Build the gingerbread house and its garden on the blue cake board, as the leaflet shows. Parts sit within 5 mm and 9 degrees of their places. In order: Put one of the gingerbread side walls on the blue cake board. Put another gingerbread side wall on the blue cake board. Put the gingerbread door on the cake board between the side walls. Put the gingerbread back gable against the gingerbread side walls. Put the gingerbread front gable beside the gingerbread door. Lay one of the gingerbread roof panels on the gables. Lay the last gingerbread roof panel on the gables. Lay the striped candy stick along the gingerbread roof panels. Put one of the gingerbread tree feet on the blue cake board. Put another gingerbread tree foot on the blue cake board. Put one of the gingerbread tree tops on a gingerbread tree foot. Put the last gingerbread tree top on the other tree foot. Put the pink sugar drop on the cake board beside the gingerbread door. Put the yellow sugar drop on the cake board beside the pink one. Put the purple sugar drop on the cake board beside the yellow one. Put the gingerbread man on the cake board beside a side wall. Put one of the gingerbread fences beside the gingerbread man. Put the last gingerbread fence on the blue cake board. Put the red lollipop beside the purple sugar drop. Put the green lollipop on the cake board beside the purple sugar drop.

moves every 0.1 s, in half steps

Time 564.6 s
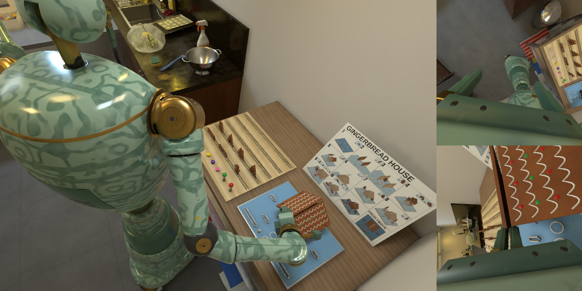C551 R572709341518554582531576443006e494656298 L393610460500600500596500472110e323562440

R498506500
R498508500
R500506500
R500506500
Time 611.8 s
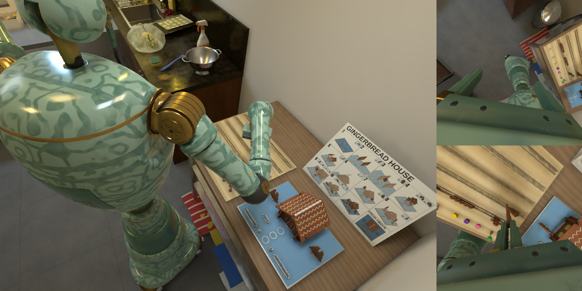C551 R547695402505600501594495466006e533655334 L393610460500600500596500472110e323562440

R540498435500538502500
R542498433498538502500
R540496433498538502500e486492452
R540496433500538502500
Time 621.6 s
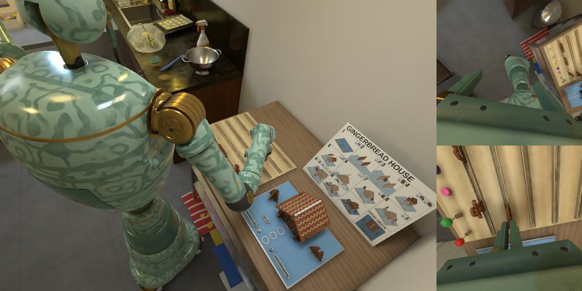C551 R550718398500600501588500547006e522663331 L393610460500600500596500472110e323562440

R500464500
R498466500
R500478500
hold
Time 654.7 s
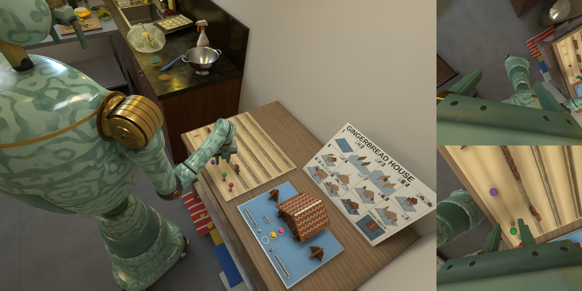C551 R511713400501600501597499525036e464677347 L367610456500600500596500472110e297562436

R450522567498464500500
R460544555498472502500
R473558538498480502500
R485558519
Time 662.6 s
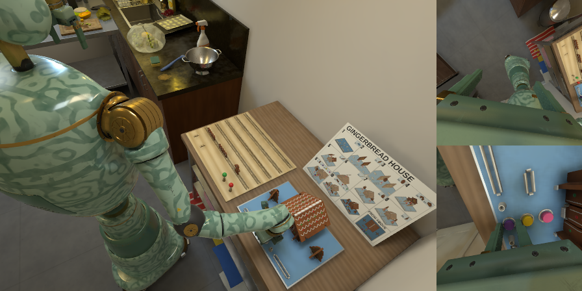C551 R555731319501600499588500547027e485662311 L367610456500600500596500472110e297562436

R495450515
R484442544
R476450574500500502473e487514517
R470466594e488520531
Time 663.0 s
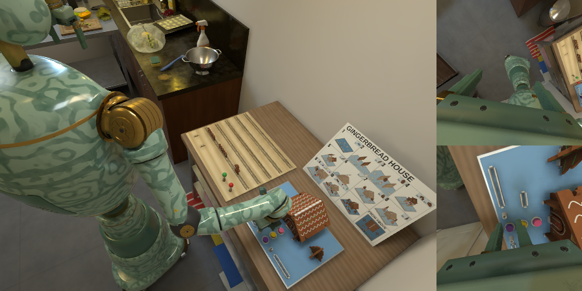C551 R552721330501600499588500547027e482663311 L367610456500600500596500472110e297562436

R466478605e489522537
R465482609e492522540
R465484609e495520546
R464482607e498518549
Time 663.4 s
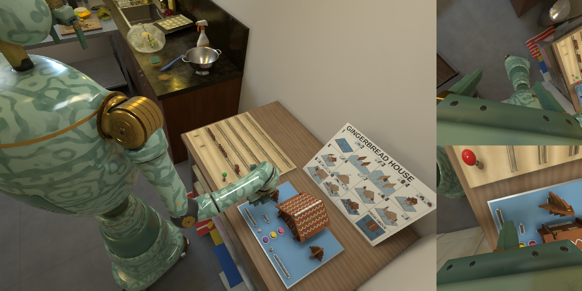C551 R545717353500600499589500546000e480668320 L367610456500600500596500472110e297562436

R464480607e501518555
R465482609e500516559
R464482607e500514563
R466482607e499512567
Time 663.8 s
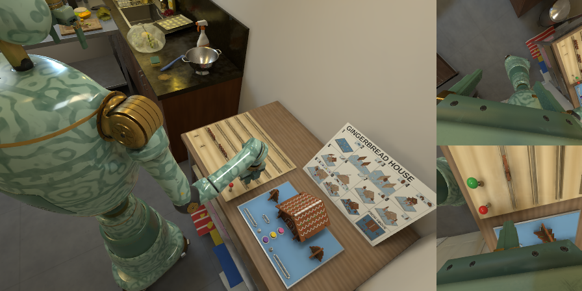C551 R538713376500600499589500546000e481671332 L367610456500600500596500472110e297562436

R466482605e498510572
R465482603e496506574
R473490587500500500518
R481508559
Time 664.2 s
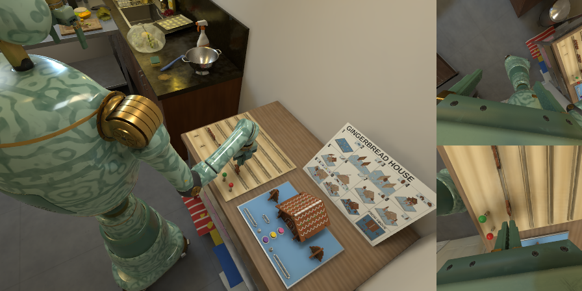C551 R532711396500600499589500546017e481673347 L367610456500600500596500472110e297562436

R488516531
R494512511
hold
R500502500
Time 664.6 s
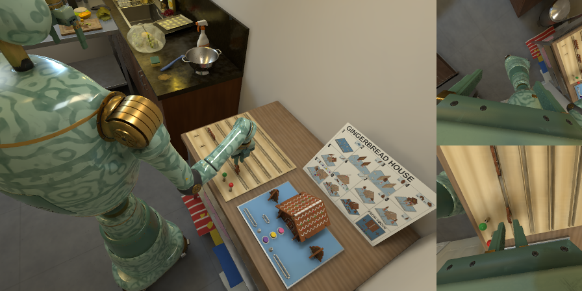C551 R531713399500600499589500546018e481673349 L367610456500600500596500472110e297562436

hold
hold
hold
R500514498502498500500
R500532498
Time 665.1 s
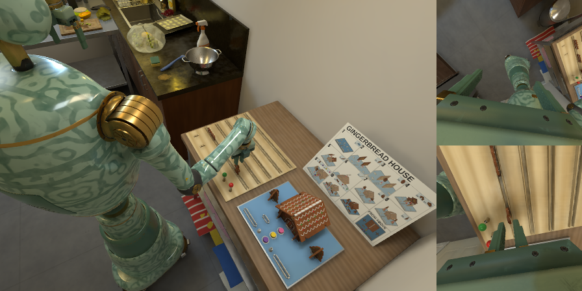C551 R531713399500600500588500547018e481673348 L367610456500600500596500472110e297562436

R500542498
R500540500
R500532500
R500522498
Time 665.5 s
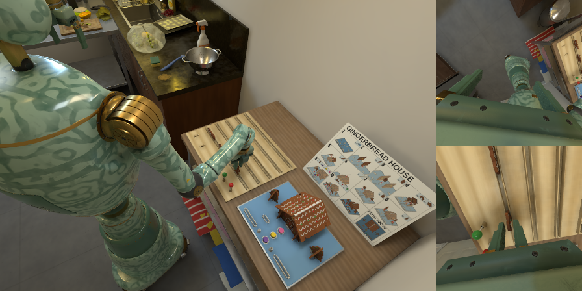C551 R531723399500600500588500547018e482672346 L367610456500600500596500472110e297562436

R500512498
hold
hold
R498498500500500500489
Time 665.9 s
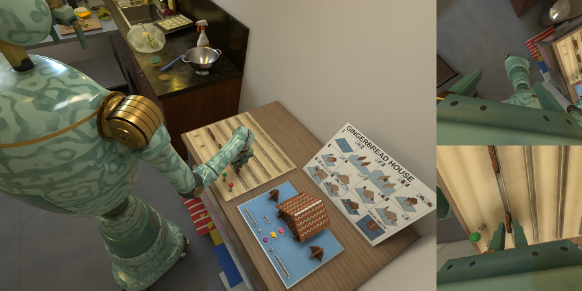C551 R531724399500600500588500547018e482672345 L367610456500600500596500472110e297562436

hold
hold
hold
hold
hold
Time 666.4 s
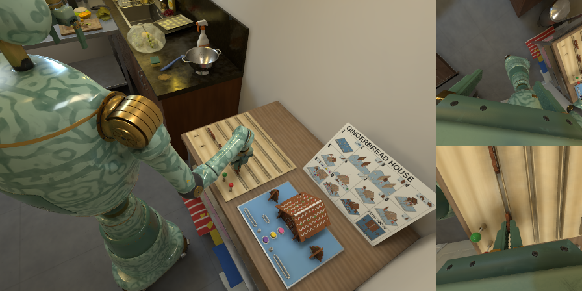C551 R530724399500600500588500547006e482672345 L367610456500600500596500472110e297562436

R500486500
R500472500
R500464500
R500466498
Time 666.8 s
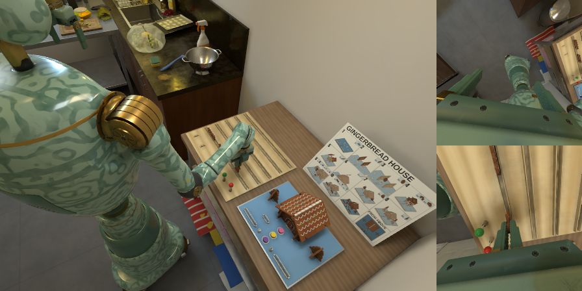C551 R530718399500600500588500547006e482672346 L367610456500600500596500472110e297562436

R502478498
R500492500500500500500
hold
hold
R507486486
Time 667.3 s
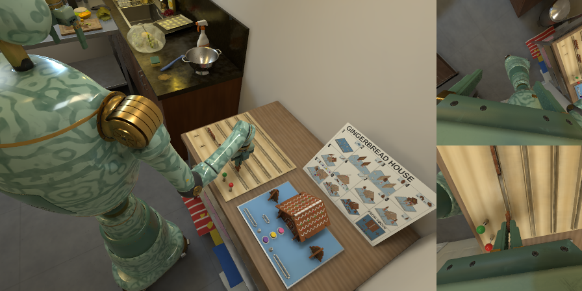C551 R530717399500600500588500547006e481672347 L367610456500600500596500472110e297562436

R516474468
R531478439
R540490415e509494453
R546496403e510492447
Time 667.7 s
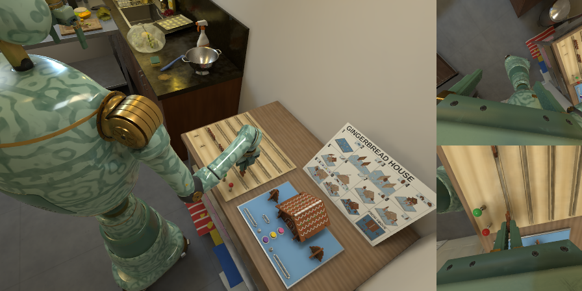C551 R536713387500600500588500547006e483672340 L367610456500600500596500472110e297562436

R548498403
R550496402
R548496403
R548496403
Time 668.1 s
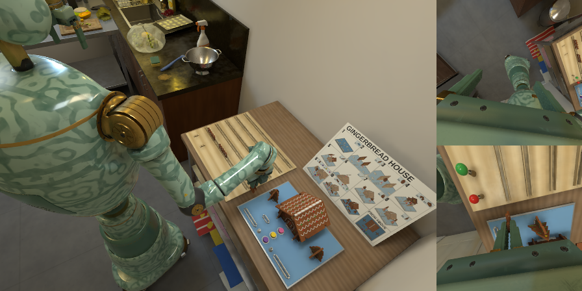C551 R546712366500600500588500547006e486669328 L367610456500600500596500472110e297562436

R550496402e515482460
R548498405
R543500410
R532510435
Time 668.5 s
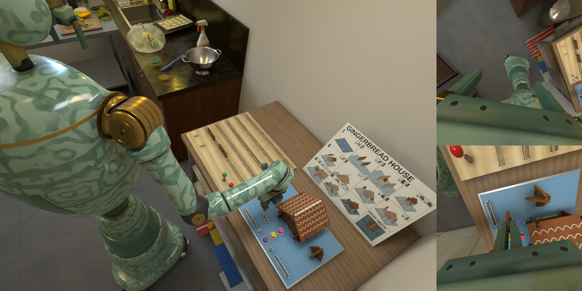C551 R556712346500600500588500547006e489664320 L367610456500600500596500472110e297562436

R518520460
R509518482498500498500
R503508495
hold
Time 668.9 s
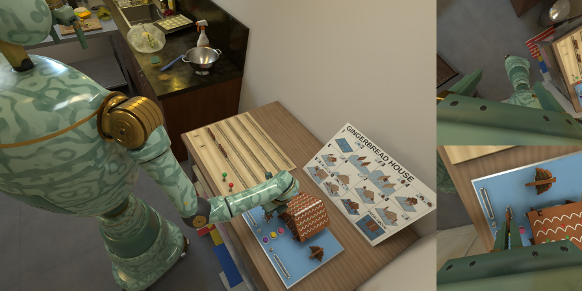C551 R558715340500600500588500547006e490663318 L367610456500600500596500472110e297562436

hold
hold
hold
hold
R500512500500502500500
